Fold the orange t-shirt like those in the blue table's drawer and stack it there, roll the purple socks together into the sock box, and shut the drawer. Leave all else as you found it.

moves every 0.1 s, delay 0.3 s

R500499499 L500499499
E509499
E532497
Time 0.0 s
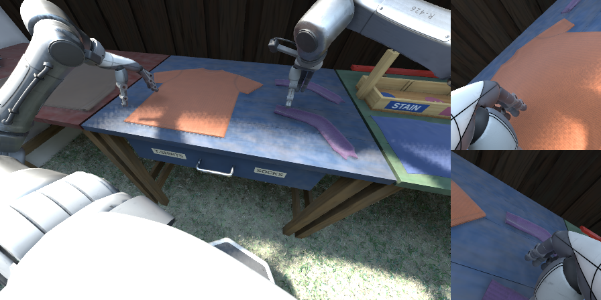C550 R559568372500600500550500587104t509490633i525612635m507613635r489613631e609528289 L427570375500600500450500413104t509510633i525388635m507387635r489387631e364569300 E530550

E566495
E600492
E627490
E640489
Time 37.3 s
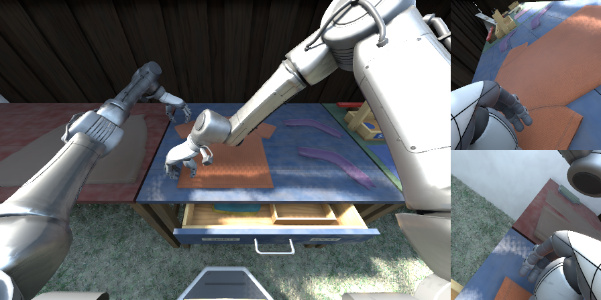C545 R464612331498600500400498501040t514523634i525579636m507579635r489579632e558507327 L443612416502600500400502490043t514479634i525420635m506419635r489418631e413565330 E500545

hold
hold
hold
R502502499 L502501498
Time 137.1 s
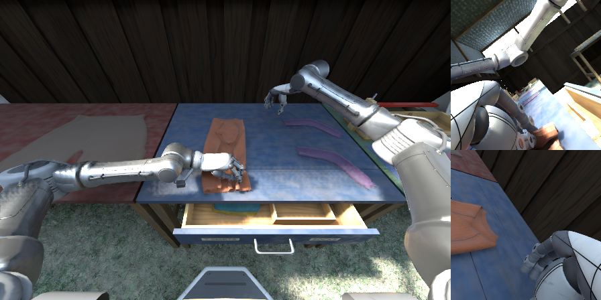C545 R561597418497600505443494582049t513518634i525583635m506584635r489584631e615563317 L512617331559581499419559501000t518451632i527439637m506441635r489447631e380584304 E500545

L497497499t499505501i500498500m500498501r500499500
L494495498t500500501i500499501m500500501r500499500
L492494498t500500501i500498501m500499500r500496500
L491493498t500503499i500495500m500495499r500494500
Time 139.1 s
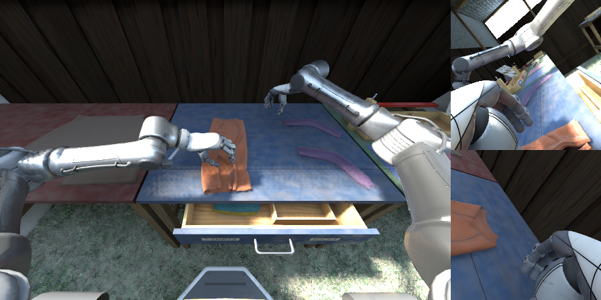C545 R561597418497600505443494582049t513518634i525583635m506584635r489584631e614563317 L500601337542591507411542485040t514477634i525421636m506421635r489421632e373572303 E500545

R488502502500502500500t499495500i500501500 L497501529498490504500
R487502503499502500500 L497501531498490504500
R486503503499502499500 L497501532497490504500
R485503503500503499500 L497502535497489504500
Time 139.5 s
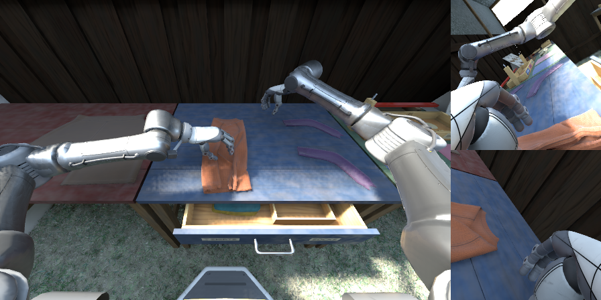C545 R557598419498600503445496583040t514525634i525580635m506581635r489581631e611564319 L499601347537592507411538475044t514479634i525419636m506419635r489419632e376571306 E500545

R484503503500503499500 L496502536497488504500e515496514
R484503504499503500500 L496502537497488505500
R483504504499502500500 L496501538497488505500
R483504504499502499500 L496502540497488505500
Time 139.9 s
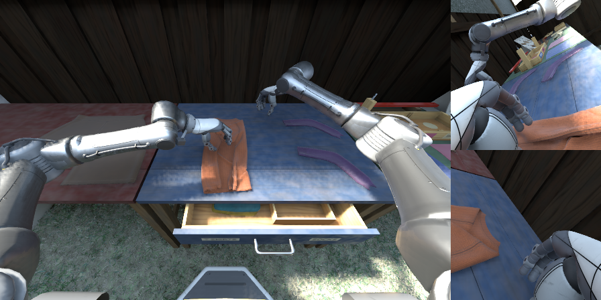C545 R552600421498600502447497585044t514521634i525581635m506581635r489581631e607564322 L497602360531595508414532461044t514479634i525419636m506419635r489419632e381571311 E500545

R483503504500503499500 L496502540498487505500
R483503504500503499500 L496502539498487505500
R483503503500503500500 L496502539497488505500
R483503504499503500500 L497502540497488505500
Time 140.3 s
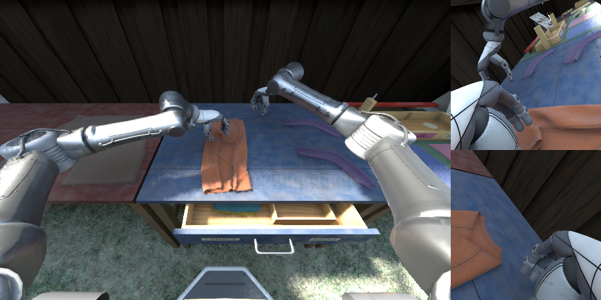C545 R544602423499600501451499587044t514521634i525581635m506581635r489581631e601565325 L495604379523597507421522444044t514479634i525419636m506419635r489419632e388568317 E500545

R484504504499503499500 L497501540498488505500
R484504504500502499500 L496501538498488505500
R484503503500502500500 L496501537498488505500
R484503503499503500500 L497502536498488505500
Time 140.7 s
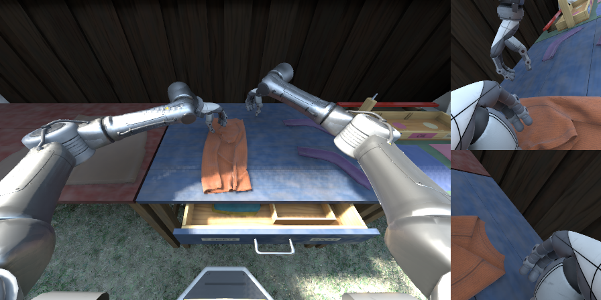C545 R537603425499600500455500589044t514521634i525581635m506581635r489581631e594565328 L493605395515599505430514430044t514479634i525419636m506419635r489419632e397567323 E500545

R485503503 L497502534498489505500e533491514
R486503503500502499500 L497501532498490504500
R487502502500502499500 L497501531498491504500
R488502502500502499500 L497501529498491504500
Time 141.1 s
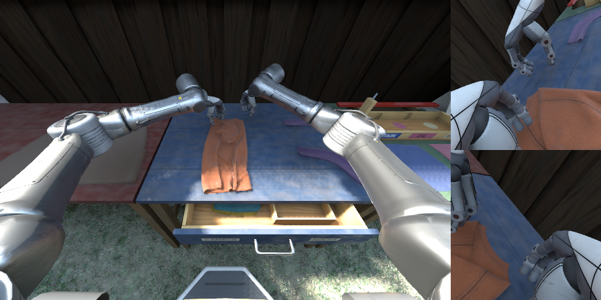C545 R531605427500600498458502591044t514521634i525581635m506581635r489581631e587566330 L492606411507600502443506418044t514479634i525419636m506419635r489419632e409564329 E500545

R489502502500502500500 L498501526499492503500
R490502501500502500500 L498500522500493503500
R492501501 L498501518500494503500
L499499510500496502500
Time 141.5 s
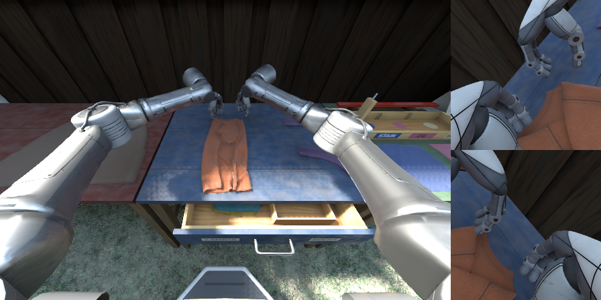C545 R526607429501600497461503592044t514521634i525581635m506581635r489581631e581566332 L490607423503600498452500412044t514479634i525419636m506419635r489419632e422560333 E500545

L500500503
R500498498
hold
hold
